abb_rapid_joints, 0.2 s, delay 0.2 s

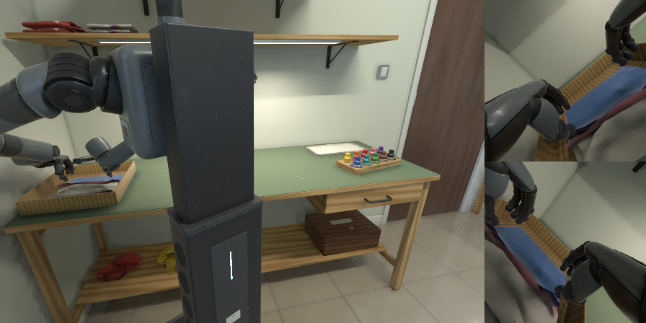R joints 71 -3 -101 59 23 -79 114, 602 153 71, 29 -13 -95, 93 -20 31, 30, tips 17 24 123, 26 70 124, 6 70 124, -15 70 121. L joints 39 65 -63 83 80 -9 -5, 676 312 70, 28 -14 -95, -84 44 -32, 30, tips 17 -24 123, 26 -70 125, 6 -70 124, -15 -71 121. Torso joints 702. Base. Camera -572 245 489, 76 -54 -36, -59 -81 -2
T_ROB_R: MoveAbsJ [70.7,-3.2,-100.8,58.6,23.0,-78.9,113.8], vmax, fine, tool0;
T_ROB_R: g_MoveTo 30.0;
T_ROB_R: Set_thumb [17.0,23.5,123.3];
T_ROB_R: Set_index [25.6,69.9,124.4];
T_ROB_R: Set_middle [5.6,70.1,124.4];
T_ROB_R: Set_ring [-14.7,70.4,120.8];
T_ROB_L: MoveAbsJ [39.2,64.8,-63.1,83.3,79.6,-9.5,-5.3], vmax, fine, tool0;
T_ROB_L: g_MoveTo 30.1;
T_ROB_L: Set_thumb [17.0,-23.6,123.3];
T_ROB_L: Set_index [25.6,-69.9,124.9];
T_ROB_L: Set_middle [5.6,-70.5,124.3];
T_ROB_L: Set_ring [-14.7,-70.6,121.4];
Set_torso [702.0];
Set_base [0.0,0.0,0.0];

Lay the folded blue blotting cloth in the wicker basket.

T_ROB_R: MoveAbsJ [74.3,5.6,-91.9,71.5,30.8,-81.6,107.6], vmax, fine, tool0;
T_ROB_R: g_MoveTo 30.2;
T_ROB_R: Set_thumb [16.9,23.3,123.1];
T_ROB_R: Set_index [26.0,70.5,124.1];
T_ROB_R: Set_ring [-14.9,70.4,120.7];
T_ROB_L: MoveAbsJ [44.8,68.7,-62.2,89.3,75.8,-24.8,4.0], vmax, fine, tool0;
T_ROB_L: g_MoveTo 30.7;
T_ROB_L: Set_thumb [16.9,-23.5,123.4];
T_ROB_L: Set_index [25.4,-69.9,124.9];
T_ROB_L: Set_middle [5.6,-70.4,125.1];
T_ROB_L: Set_ring [-15.1,-70.6,121.3];
Set_torso [703.2];
